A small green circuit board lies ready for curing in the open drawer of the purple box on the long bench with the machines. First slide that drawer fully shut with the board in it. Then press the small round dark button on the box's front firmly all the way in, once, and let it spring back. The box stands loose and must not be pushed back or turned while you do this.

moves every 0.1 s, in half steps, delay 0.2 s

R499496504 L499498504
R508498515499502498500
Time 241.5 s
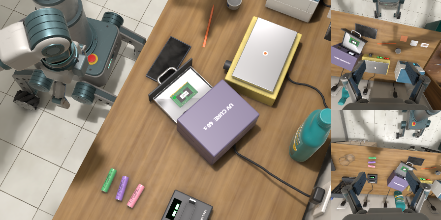C571 R449737351501600500530500595096e375707335 L521749435500600501530499595096e509700514

R524500534495506495500
R541506555493508490500e534470499 L497496503
R553516571491512487500e548466499
R557528578492514485500e556462501
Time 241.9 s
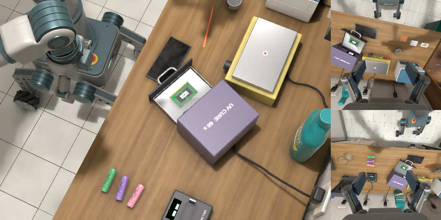C571 R454738357505600497534502594096e379703335 L521749435500600501530499596096e509700514

R555536578492514485500e562464503
R552544575492512483500e571472507
R550552572492512483500
R546560567492512483500
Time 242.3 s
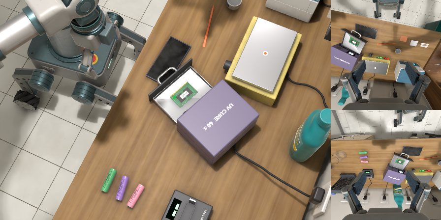C571 R467746373513598489544504590096e393694336 L521749436500600501530499596096e509700514

R543564562492514483500
R540570559492514483500
R537576554492512483500
R535580547492512483500e597512531
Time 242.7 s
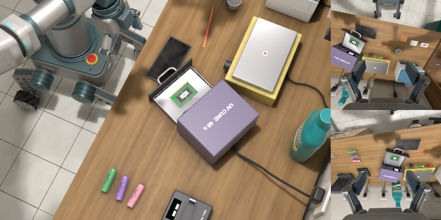C571 R477761386522595480553505584096e412690340 L521749435500600501530499596096e509700514

R532584540492512483500
R528588535492512483500e586558528
R525592530492512485500e578580526
R521594520490514485500
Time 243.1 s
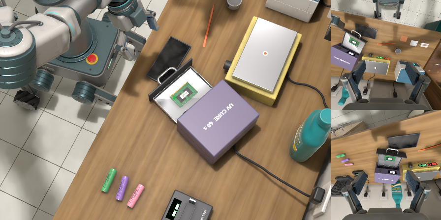C571 R485782396531591471563504578096e433696347 L521749436500600501530499596096e509700514

R519594516490512483500
R516590511492512483500
R512580503494510486500
R506562500493508490500
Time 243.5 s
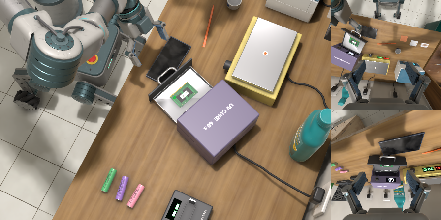C571 R489800398536586463570502572096e447713354 L521749435500600501530499596096e509700514

R503546497494506492500
R502526499
R500508500
R498498501501500498500
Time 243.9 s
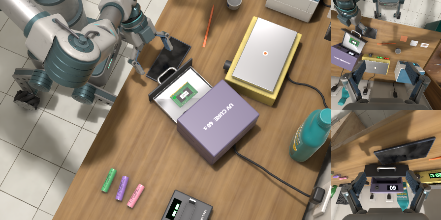C571 R491811398539582458573501568096e451722358 L521749435500600501530499596096e509700514

hold
hold
R504506499
R512520493500502500500
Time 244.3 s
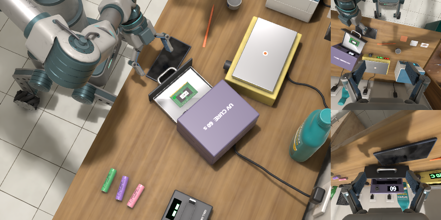C571 R490812398539582458573500568096e450722357 L521749435500600501530499596096e509700514

R521528483500504500500
R528526473
R530516467498502499500
R525506470
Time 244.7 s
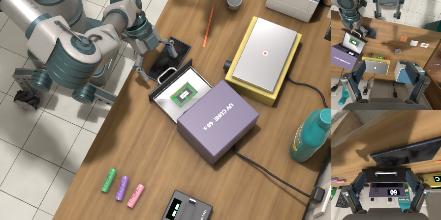C571 R495817394538582457575500567096e450725358 L521749435500600501530499596096e509700514

R525500472
R528496468e497486495
R534494462e489496489
R540494455e480512484
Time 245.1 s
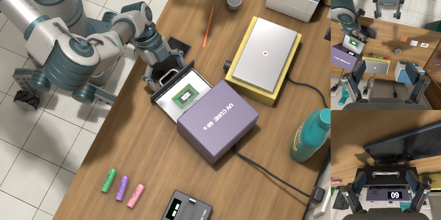C571 R501819386538582457575500566096e449724357 L521749435500600501530499596096e509700514

R540498455
R537496458
R531496465 L499498504
R526494472
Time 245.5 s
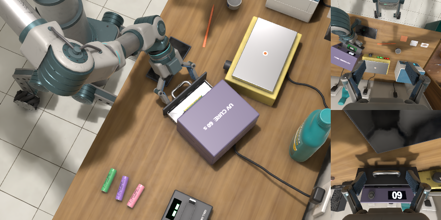C571 R511819375538582457575501566096e446725354 L521749435500600501530499596096e509700514

R520494481
R514496487
R507496491
hold
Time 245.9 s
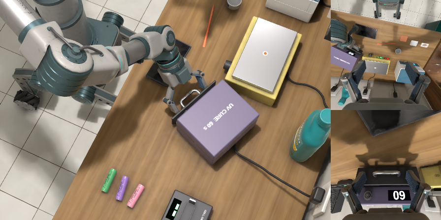C571 R515819371538582457575500566096e446724354 L521749435500600501530499596096e509700514

hold
R499496502
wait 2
R502496501
R503496497
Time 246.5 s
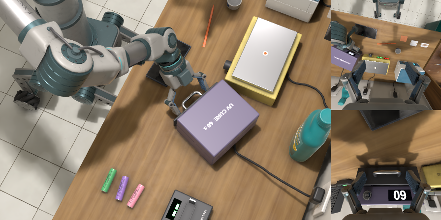C571 R515818371538582457575500566096e446724354 L521749435500600501530499596096e509700514

R503496497
hold
R500496500
R500496500
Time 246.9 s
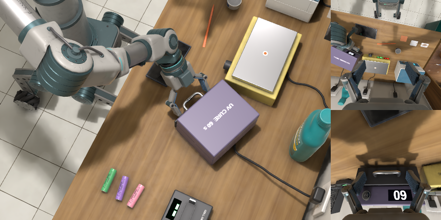C571 R516818370538582457575500566096e446724354 L521749435500600501530499596096e509700514

R500496500
R500496500
R501496498
hold
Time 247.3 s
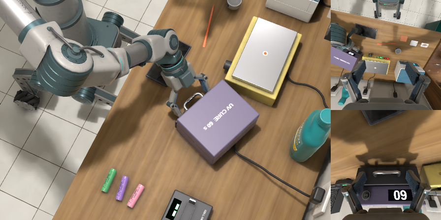C571 R516818369538582457575500566096e446724354 L521749435500600501530499596096e509700514

R500496500
R502496501
R502496499
R499496502
hold
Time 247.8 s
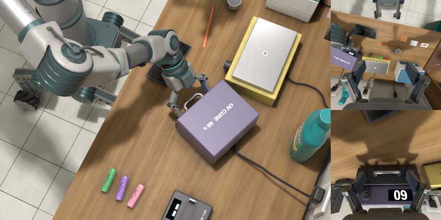C571 R517818369538582457575500567096e446724354 L521749436500600501530499596096e509700514

hold
hold
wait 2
R492488508
R484478514500500500460
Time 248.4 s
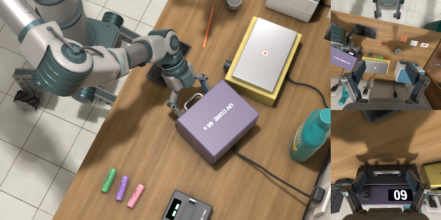C571 R517818369538582457575500566096e446724354 L521749435500600501530499596096e509700514

R475468514500500500460
R471462508500502500460
R469462498500502500460
R469464483500500500460
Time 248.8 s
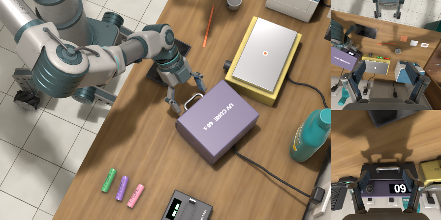C571 R512813371538582457575500566064e443721351 L521749435500600501530499596096e509700514

R472474475502500501460
R479482471500500500469
R487490473
R495492482e486506492
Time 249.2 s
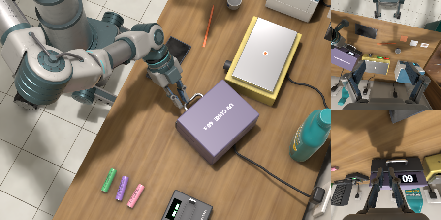C571 R506807365539582457575499566000e436717346 L521749435500600501530499596096e509700514

R501494490e491514495
R502496494e493512496
Re498508499
hold
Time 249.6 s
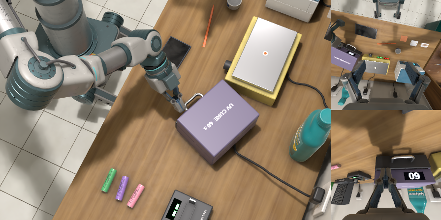C571 R506807362538582457575500566000e433719344 L521749435500600501530499595096e509700514

hold
hold
hold
hold
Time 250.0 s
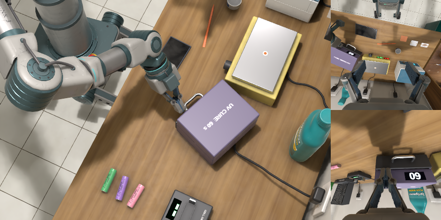C571 R506807362538582457575500566000e433719344 L521749435500600501530499596096e509700514

R499494504
hold
R497494503
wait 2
R499496504
R499496502
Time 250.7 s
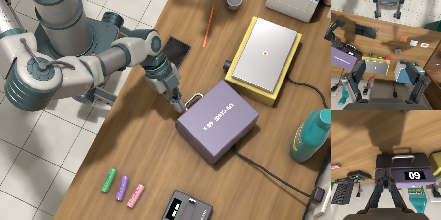C571 R506806363538582457575500566000e433719344 L521749435500600501530499596096e509700514

R502496501
hold
R500496500
R501496498
hold
R500496500
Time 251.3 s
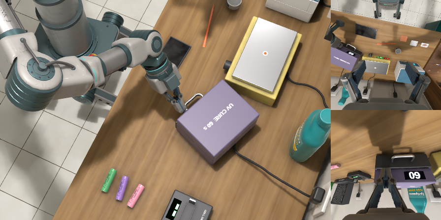C571 R507806362538582457575500566000e433719344 L521749435500600501530499596096e509700514

R500496500
R500496500
hold
R502496501
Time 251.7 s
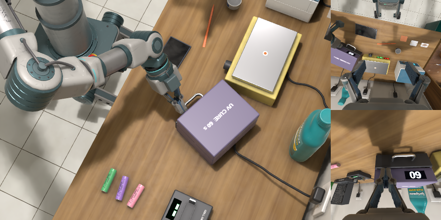C571 R507806362538582457575500566000e433719344 L521749435500600501530499596096e509700514

hold
R500496500
R500496500500500500500
R502496501
R502496499
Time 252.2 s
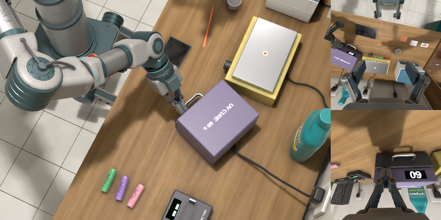C571 R507806361538582457575500566000e433718344 L521749436500600501530499596096e509700514

R499496502
hold
hold
hold
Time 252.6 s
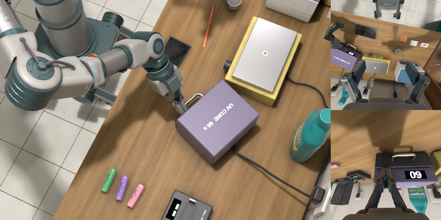C571 R507806361538582457575500566000e433718344 L521749436500600501530499596096e509700514

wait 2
R490496512
R481492524500500500540
R469482537500500500540
R460470547500500500540
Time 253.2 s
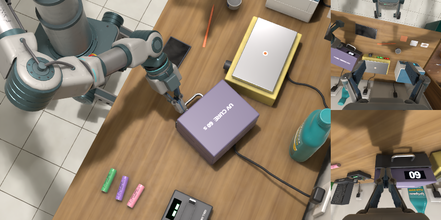C571 R506806363538582457575500566001e432719344 L521749435500600501530499595096e509700514

R457454550500500500540
R459442549499502502540
R468440539499502502540
R478448527500500500529
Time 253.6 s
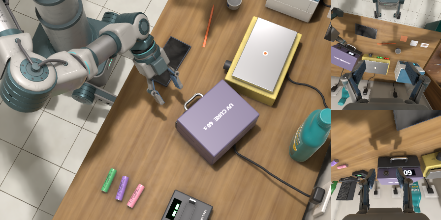C571 R496795374538582457575500566076e430715343 L521749435500600501530499596096e509700514

R485462517
R490476512
hold
hold
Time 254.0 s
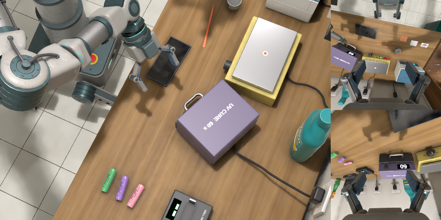C571 R494789377539582457575499566096e429712342 L521749435500600501530499596096e509700514

hold
hold
hold
hold
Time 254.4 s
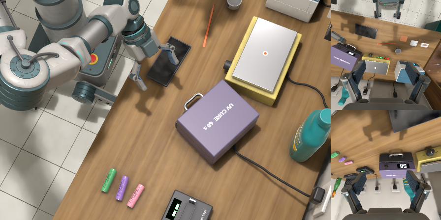C571 R494789377538582457575499566096e429712342 L521749435500600501530499596096e509700514

hold
hold
hold
hold
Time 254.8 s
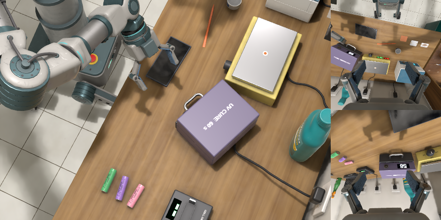C571 R494789377538582457575499566096e429712342 L521749435500600501530499595096e509700514

done
